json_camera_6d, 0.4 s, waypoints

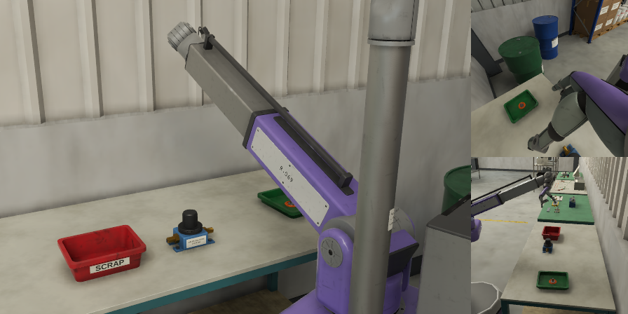R -19 -197 1576, 11 54 83, 89 31 -32, 65, tips 15 -10 122, 16 103 119, 6 37 87, -9 32 79, -18 32 71. Camera 759, 1 -95 -31
{"arm": {"position": [-0.019, -0.197, 1.576], "rotation": [0.435, -0.778, 0.453, 0.894, 0.313, -0.320], "gripper": 0.065, "thumb": [0.015, -0.010, 0.122], "index": [0.016, 0.103, 0.119], "middle": [0.006, 0.037, 0.087], "ring": [-0.009, 0.032, 0.079], "little": [-0.018, 0.032, 0.071]}}

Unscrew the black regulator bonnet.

{"arm": {"position": [-0.028, -0.173, 1.579], "rotation": [0.310, -0.941, 0.138, 0.945, 0.290, -0.148], "gripper": 0.047, "thumb": [0.015, 0.002, 0.123], "index": [0.016, 0.092, 0.122], "middle": [0.007, 0.036, 0.086], "ring": [-0.009, 0.031, 0.078], "little": [-0.018, 0.032, 0.070]}}
